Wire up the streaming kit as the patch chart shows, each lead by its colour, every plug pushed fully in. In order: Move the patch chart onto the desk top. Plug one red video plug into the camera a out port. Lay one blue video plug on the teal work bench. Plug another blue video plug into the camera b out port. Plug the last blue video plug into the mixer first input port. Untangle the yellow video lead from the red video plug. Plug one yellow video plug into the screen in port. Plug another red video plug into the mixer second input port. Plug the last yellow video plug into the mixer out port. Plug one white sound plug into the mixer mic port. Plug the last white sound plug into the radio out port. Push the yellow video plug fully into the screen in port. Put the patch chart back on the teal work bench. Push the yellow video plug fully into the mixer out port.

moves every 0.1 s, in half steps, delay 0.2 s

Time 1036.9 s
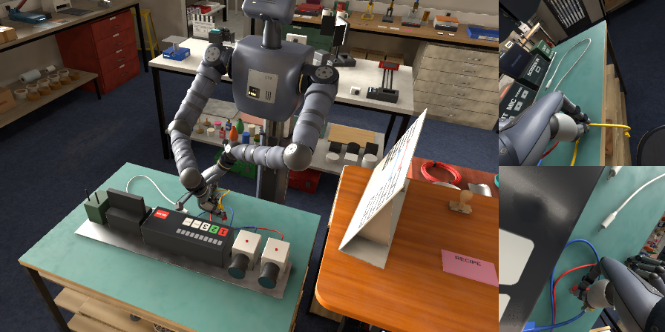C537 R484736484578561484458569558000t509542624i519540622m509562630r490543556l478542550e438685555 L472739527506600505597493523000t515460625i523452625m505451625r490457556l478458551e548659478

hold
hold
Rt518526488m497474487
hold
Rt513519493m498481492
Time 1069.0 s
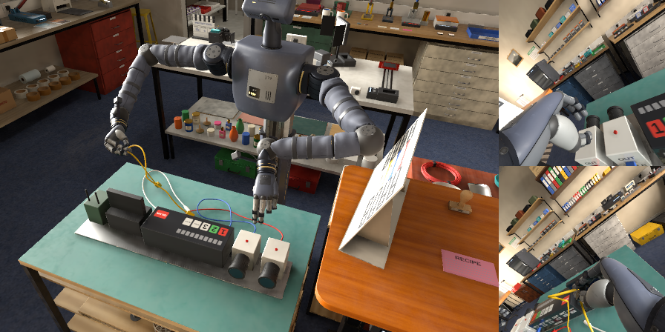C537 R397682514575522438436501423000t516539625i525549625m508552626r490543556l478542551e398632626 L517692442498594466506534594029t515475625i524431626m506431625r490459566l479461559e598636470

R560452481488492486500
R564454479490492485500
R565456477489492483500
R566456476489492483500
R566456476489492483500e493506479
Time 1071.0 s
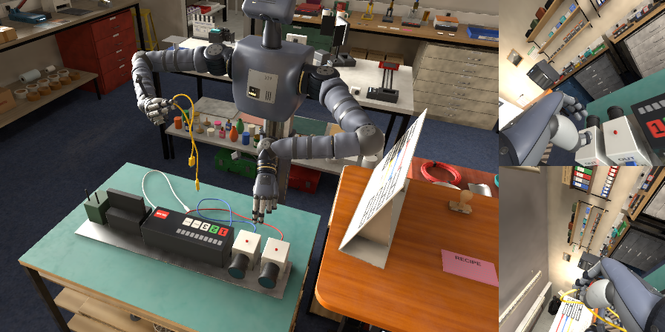C537 R447625497587464466464500407000t516539625i525548625m508552626r490543556l478542551e394636611 L517692442498594466506534594029t515475625i524431626m506431625r490459566l479461559e598636470

R501500502
hold
hold
hold
hold
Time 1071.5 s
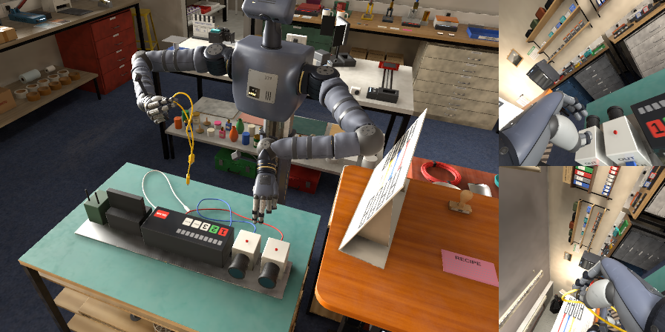C537 R447624497587463467465500406000t516539625i525548625m508552626r490543556l478542551e394636611 L517692442498594466506534594029t515475625i524431626m506431625r490459566l479461559e598636470

hold
hold
hold
hold
hold
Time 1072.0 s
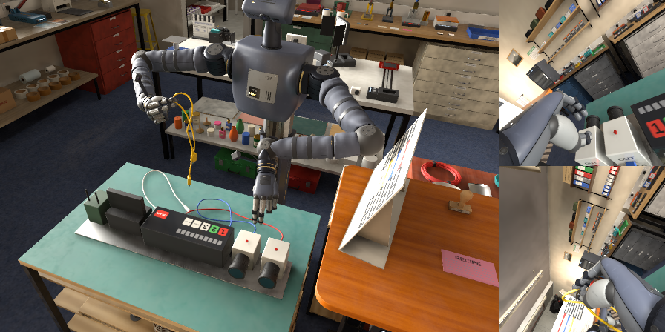C537 R447624497587463467465500406000t516539625i525548625m508552626r490543556l478542551e394636611 L517692442498594466506534594029t515475625i524431626m506431625r490459566l479461559e598636470

hold
hold
hold
hold
hold
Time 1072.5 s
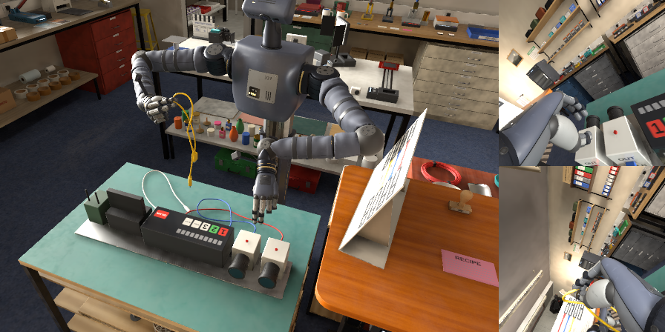C537 R447624497587463467465500406000t516539625i525548625m508552626r490543556l478542551e394636611 L517692442498594466506534594029t515475625i524431626m506431625r490459566l479461559e598636470

hold
hold
hold
hold
hold
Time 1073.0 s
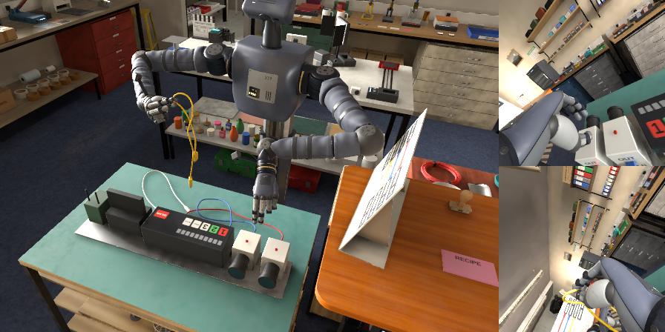C537 R447624497587463467465500406000t516539625i525548625m508552626r490543556l478542551e394636611 L517692442498594466506534594029t515475625i524431626m506431625r490459566l479461559e598636470

hold
R512504514502492499500
R522508529500484500500
R530510539500478500500
R534512543500474500500
R537512544498474501500
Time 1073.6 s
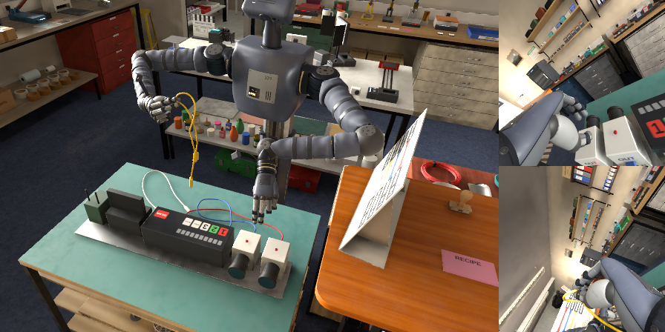C537 R449624500589463472470500404000t516539625i525548625m508552626r490543556l478542551e394635612 L517692442498594466506534594029t515475625i524431626m506431625r490459566l479461559e598636470

R537512544499474503500
R535512545501472502500
R535512545501472502500
R534512543499474503500
R532514539499478503500
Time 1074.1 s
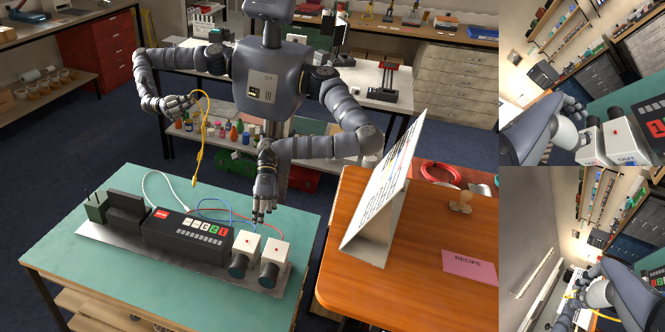C537 R459628513593464495495500400000t516539625i525548625m508552626r490543556l478542551e394633614 L517692442498594466506534594029t515475625i524431626m506431625r490459566l479461559e598636470

R527516533498482505500
R519516526499488507500
R510516519498494510500
R506518515499496512500
R499518512499500514500
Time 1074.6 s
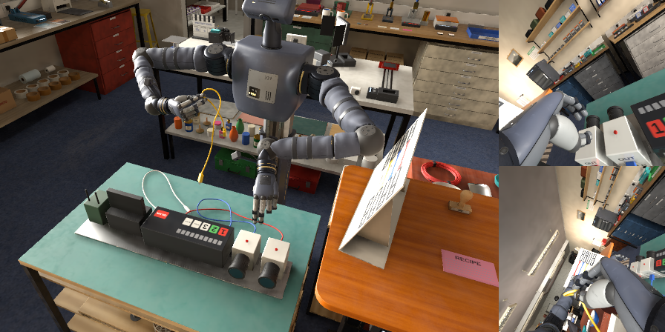C537 R467632523594468512513500401000t516539625i525548625m508552626r490543556l478542551e394633615 L517692442498594466506534594029t515475625i524431626m506431625r490459566l479461559e598636470

R495520507497504515500
R493522504497506515500
R493522504500508516500
R493520504500508516500
R492520502498508517500
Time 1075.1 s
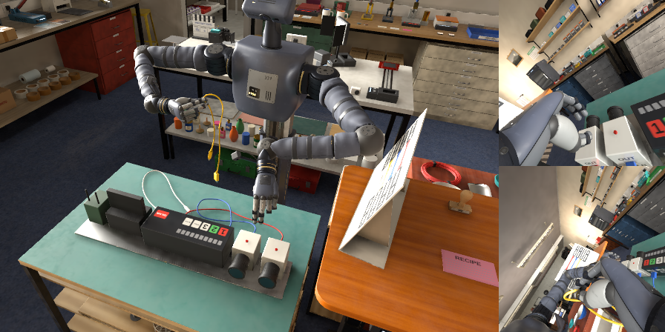C537 R467638526597480512512500401000t516539625i525548625m508552626r490543556l478542551e395632618 L517692442498594466506534594029t515475625i524431626m506431625r490459566l479461559e598636470

R490522503498508517500
R484524504499510514500
R477526503499512514500
R471530504501514515500
R463534504503516514500
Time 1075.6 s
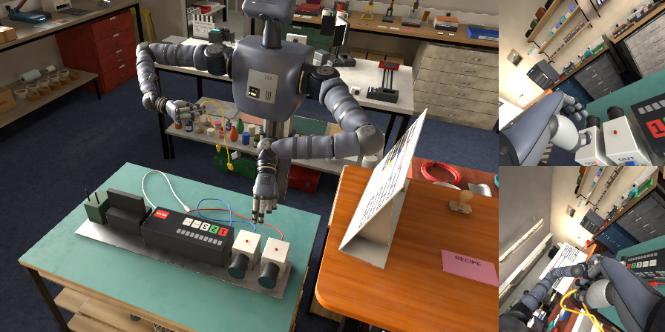C537 R465644527600494505505501400000t516539625i525548625m508552626r490543556l478542551e396630624 L517692442498594466506534594029t515475625i524431626m506431625r490459566l479461559e598636470

R454536504502516512500
R450538504502518512500
R450538504502518512500
R450538504504518512500
R450538504504518512500
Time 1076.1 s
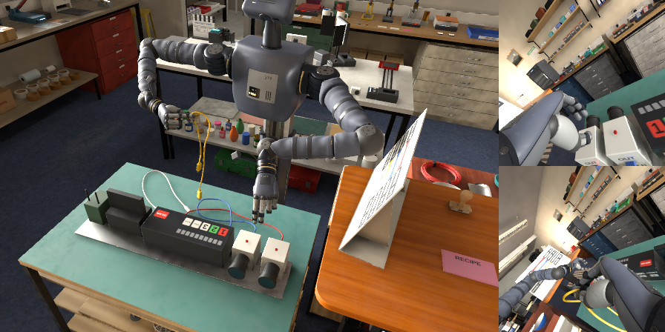C537 R453655527599509488488502401000t516539625i525548625m508552626r490543556l478542551e399627632 L517692442498594466506534594029t515475625i524431626m506431625r490459566l479461559e598636470

R450538504502518512500
R450538504503518514500
R449540502505520513500
R450540504504520512500
R451540506504518512500
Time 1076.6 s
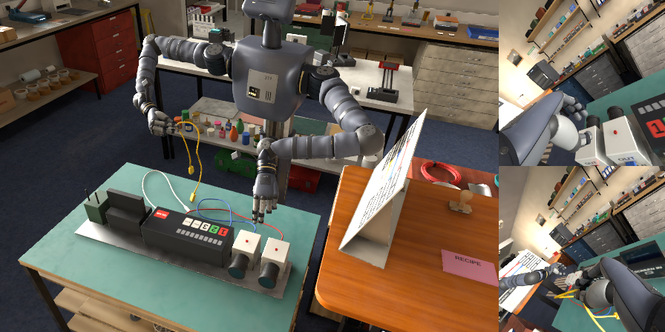C537 R439666528594521472470502404000t516539625i525548625m508552626r490543556l478542551e402625637 L517692442498594466506534594029t515475625i524431626m506431625r490459566l479461559e598636470

R453540505504518512500
R453542505506518511500
R453542505506518511500
R454544507508520511500
R454546507508520511500
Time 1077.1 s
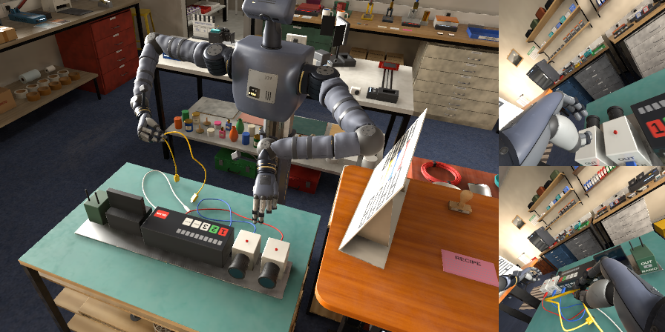C537 R425678529584532457454502411000t516539625i525548625m508552626r490543556l478542551e403624639 L517692442498594466506534594029t515475625i524431626m506431625r490459566l479461559e598636470

R452548508507520510500
R455548508507520510500
R455548508509520509500
R455548508511520508500
R455548508509520509500
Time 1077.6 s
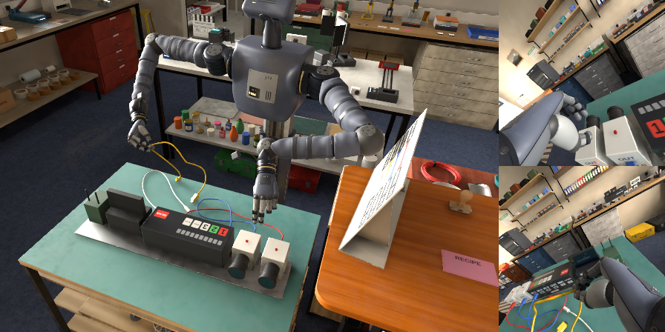C537 R411692530571543445438503422000t516539625i525548625m508552626r490543556l478542551e403625639 L517692442498594466506534594029t515475625i524431626m506431625r490459566l479461559e598636470

R455548508510520510500
R455548508510520510500
R456548507509520509500
R455548508509520509500
R455548508509520509500
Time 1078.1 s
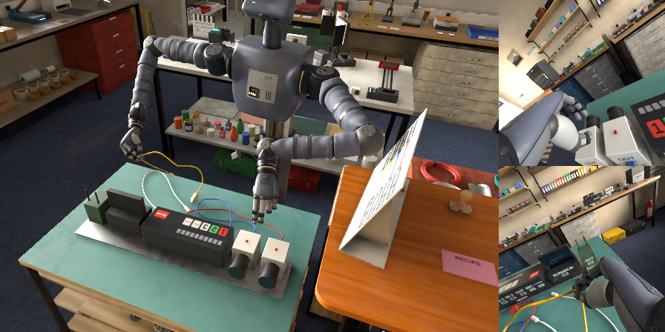C537 R398706532556554437424504435000t515540625i525548625m508552626r490543556l478542551e401627636 L517692442498594466506534594029t515475625i524431626m506431625r490459566l479461559e598636470

R455550508512520510500
R454548507512520510500
R452548508509520509500
R455548508509520509500e487510466
R461542507509518509500e489508467
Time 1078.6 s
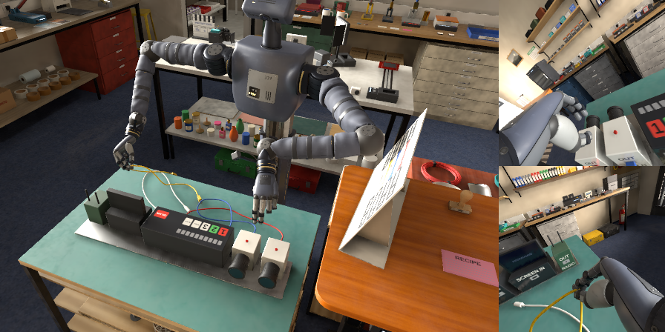C537 R386718534541563435414504449000t515540625i525548625m508552626r490543556l478542551e399631630 L517692442498594466506534594029t515475625i524431626m506431625r490459566l479461559e598636470

R468532504506514508500
R484520504505508504500
R494504501
hold
hold
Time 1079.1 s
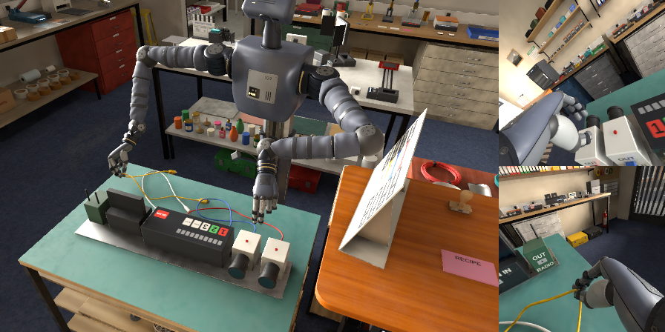C537 R375730536527571434407501463000t515540625i525548625m508552626r490543556l478542551e396634623 L517692442498594466506534594029t515475625i524431626m506431625r490459566l479461559e598636470

hold
hold
R504478498494496497500
R505452497486492491500
R506432499481488490500
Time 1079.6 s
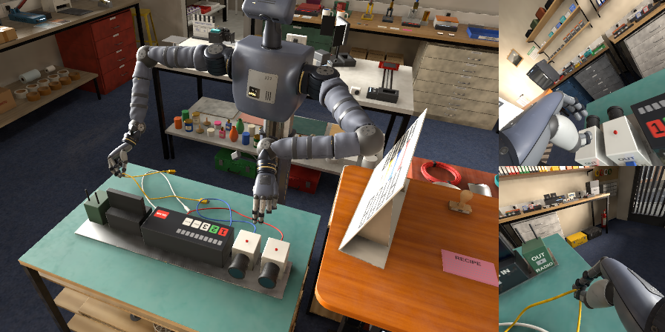C537 R375730536526571434407500464000t515540625i525548625m508552626r490543556l478542551e396634622 L517692442498594466506534594029t515475625i524431626m506431625r490459566l479461559e598636470

R508420498478484489500
R507416496477484487500
R508418494476484485500
R514420492476484485500
R520424491477484487500
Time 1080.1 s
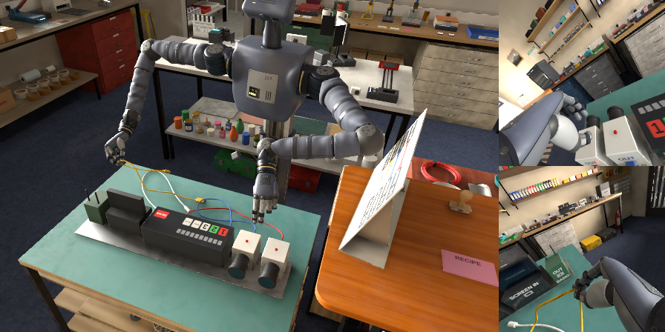C537 R377713535538558428411501454000t515540625i525548625m508552626r490543556l478542551e400629633 L517692442498594466506534594029t515475625i524431626m506431625r490459566l479461559e598636470

R528432489479484486500
R537440489481482485500
R545448487484484486500
R551456484486486487500
R558462480487484489500
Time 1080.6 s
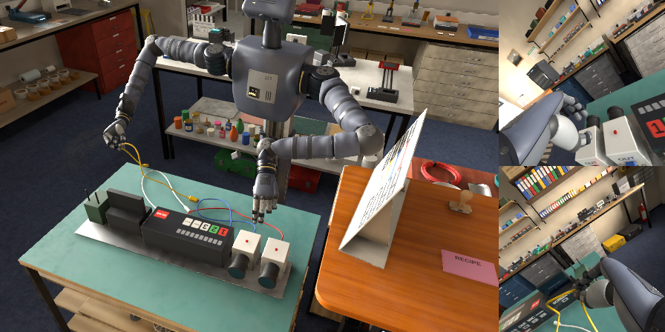C537 R384690532557534425420501440000t515540625i525548625m508552626r490543556l478542551e403626639 L517692442498594466506534594029t515475625i524431626m506431625r490459566l479461559e598636470

R564466479488484490500
R568468479489484488500
R568468479489484488500
R568470479490486490500
R568472479490486490500
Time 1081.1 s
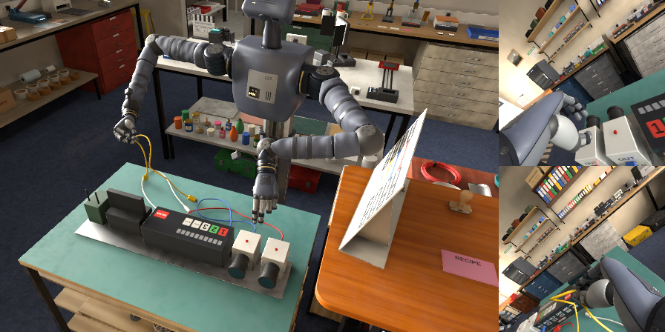C537 R401679527570519431430502429000t515540625i525548625m508552626r490543556l478542551e403626639 L517692442498594466506534594029t515475625i524431626m506431625r490459566l479461559e598636470

R568470479489484488500
R567470480490484490500
R557476483491488491500
R544482488492492493500
R524490494495494496500
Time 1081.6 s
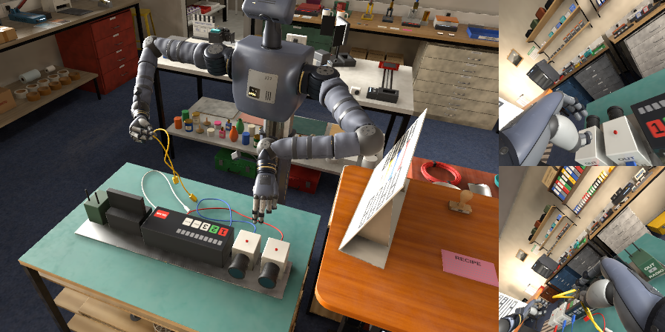C537 R420670522581505441441501419000t515540625i525548625m508552626r490543556l478542551e401627635 L517692442498594466506534594029t515475625i524431626m506431625r490459566l479461559e598636470

hold
R500500500
hold
hold
hold
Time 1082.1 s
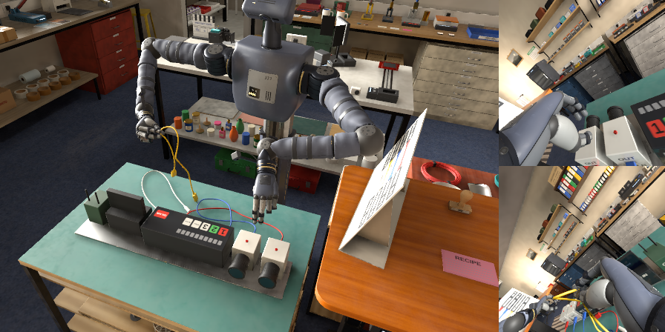C537 R426667520583500445445500417000t516540625i525548625m508552626r490543556l478542551e400628633 L517692442498594466506534594029t515475625i524431626m506431625r490459566l479461559e598636470

hold
hold
hold
hold
hold
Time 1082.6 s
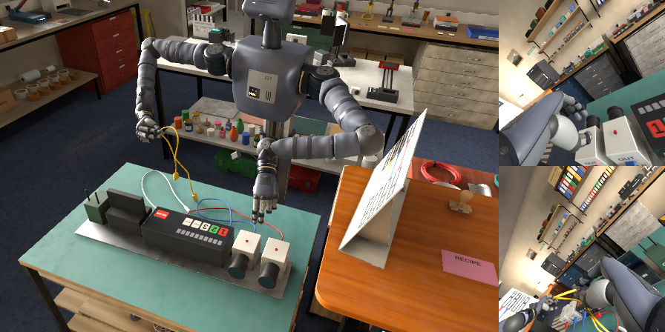C537 R426668520583500445445500417000t516540625i525548625m508552626r490543556l478542551e400628633 L517692442498594466506534594029t515475625i524431626m506431625r490459566l479461559e598636470

hold
hold
hold
hold
hold
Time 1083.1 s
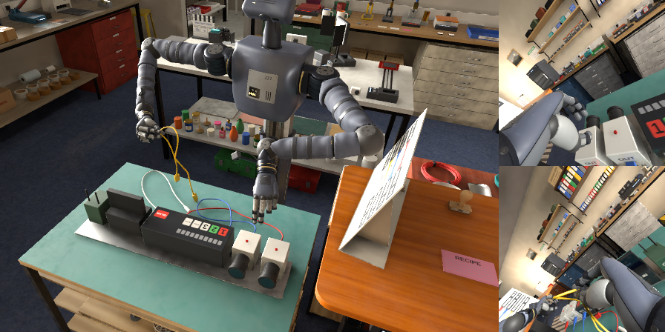C537 R426668520583500445445500417000t516540625i525548625m508552626r490543556l478542551e400628633 L517692442498594466506534594029t515475625i524431626m506431625r490459566l479461559e598636470

hold
hold
hold
hold
hold
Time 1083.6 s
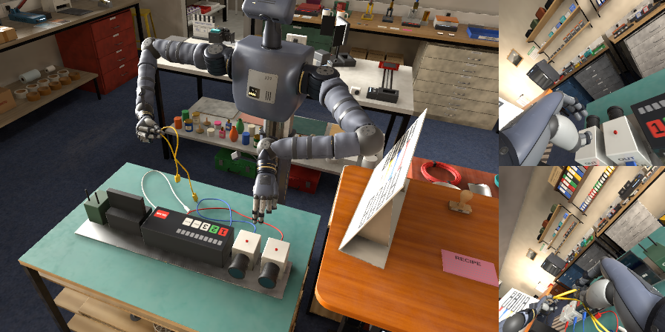C537 R426668520583500445445500417000t516540625i525548625m508552626r490543556l478542551e400628633 L517692442498594466506534594029t515475625i524431626m506431625r490459566l479461559e598636470

hold
hold
hold
hold
R482506501506500506500
R463512504509500513500
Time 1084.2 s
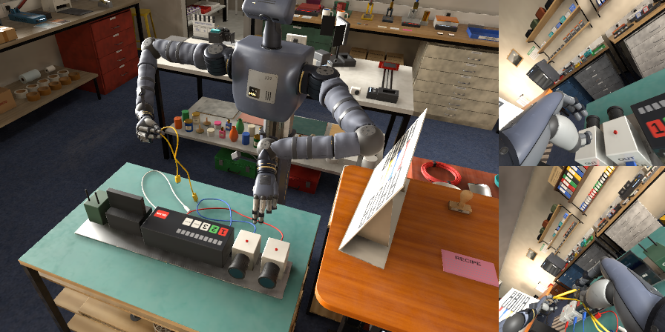C537 R426668520583500445445500417000t516540625i525548625m508552626r490543556l478542551e400628633 L517692442498594466506534594029t515475625i524431626m506431625r490459566l479461559e598636470

R454514504510500515500
R452516503511500517500
R450516504512500518500
R450516504512502518500
R453518505512502518500
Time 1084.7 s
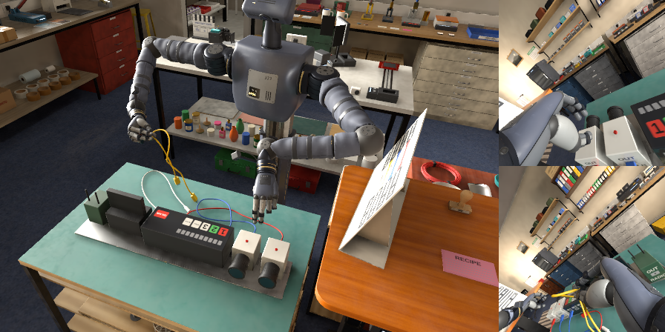C537 R419671521583511445445500417000t516540625i525548625m508552626r490543556l478542551e401627634 L517692442498594466506534594029t515475625i524431626m506431625r490459566l479461559e598636470

R453518505511502517500
R453520505510504515500
R454522507510506515500
R455526508512510514500
R455530508511514512500
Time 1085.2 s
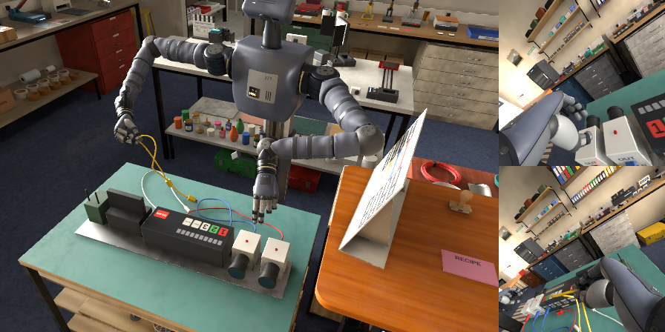C537 R403677522578532446443500418000t515540625i525548625m508552626r490543556l478542551e401627635 L517692442498594466506534594029t515475625i524431626m506431625r490459566l479461559e598636470

R455530508508514511500
R455530508509516513500
R457532509511516512500
R457532509510516510500
R456532507506516508500
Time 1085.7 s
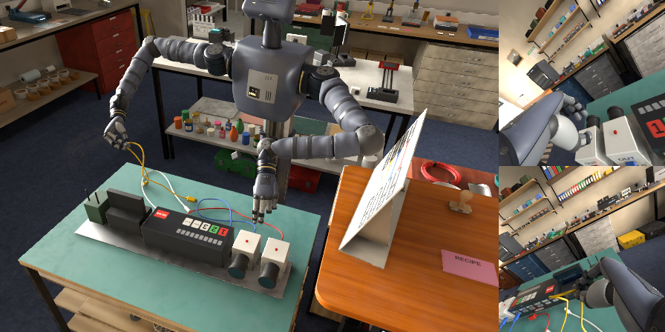C537 R391685524568545442435501424000t515540625i525548625m508552626r490543556l478542551e401627635 L517692442498594466506534594029t515475625i524431626m506431625r490459566l479461559e598636470

R458534507506518506500
R460538506506520506500
R462540505505520504500
R462540505504522503500
R463542504501522502500
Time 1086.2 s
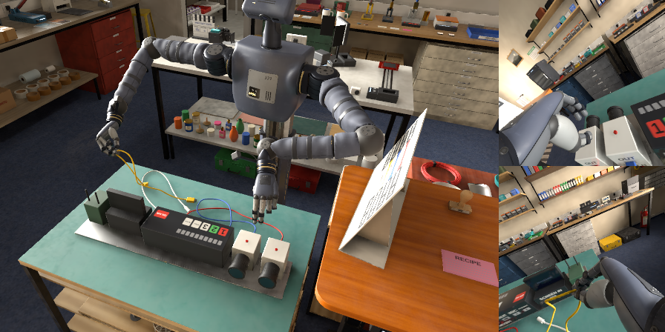C537 R379694526554555436423501436000t515540625i525548625m508552626r490543556l478542551e400628633 L517692442498594466506534594029t515475625i524431626m506431625r490459566l479461559e598636470

R463542504501522502500
R462542502503522501500e490510478
R466540500503522501500e490510473
R468538499504522503500
R473542501506522503500
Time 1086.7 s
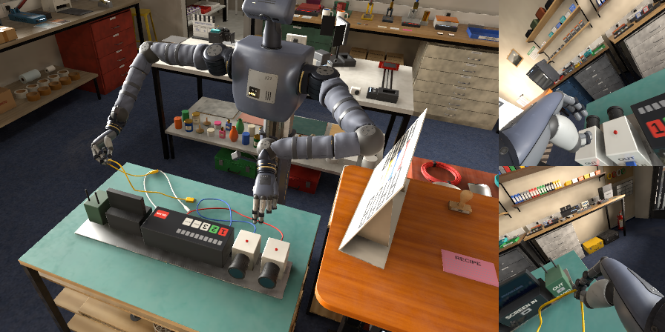C537 R367708527538558427411501454000t515540625i525548625m508552626r490543556l478542551e398631628 L517692442498594466506534594029t515475625i524431626m506431625r490459566l479461559e598636470

R475540500508520502500
R478540498508520502500
R480540497509520504500
R483542498511518503500
R481540499513518502500
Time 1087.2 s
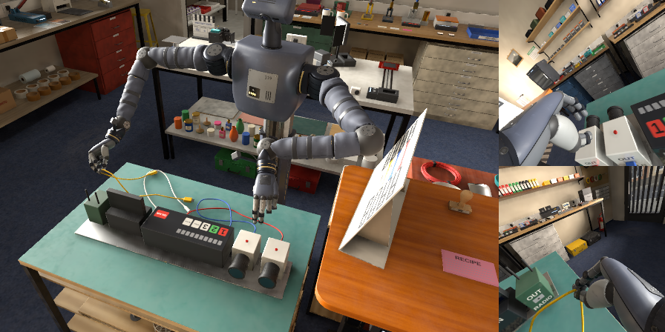C537 R360718527524562425404501471000t515540625i525548625m508552626r490543556l478542551e396635621 L517692442498594466506534594029t515475625i524431626m506431625r490459566l479461559e598636470

R484536500513516502500
R487530498509514504500
R493518499
R498504501503502501500
hold
